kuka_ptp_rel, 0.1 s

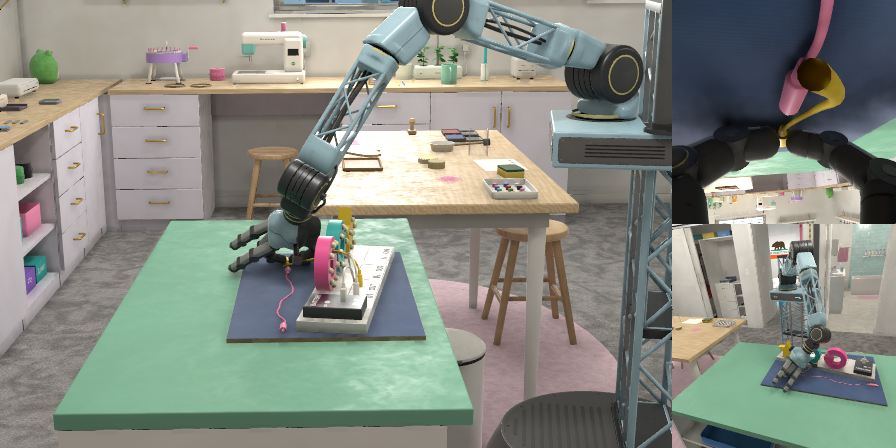R joints -38 66 0 78 132 -58 -123, 749 326 818, 28 -58 -76, 94 31 11, 4, tips 0 -16 158, 30 118 163, 0 12 160, -30 117 163. Torso joints 575. Camera 237 2385 1445, 18 -95 -25, -98 -19 -1

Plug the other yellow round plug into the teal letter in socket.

GRIP(0.2)
SET_index({index_x 0.0, index_y -2.1, index_z 1.4})
SET_ring({ring_x 0.0, ring_y -2.4, ring_z 1.5})
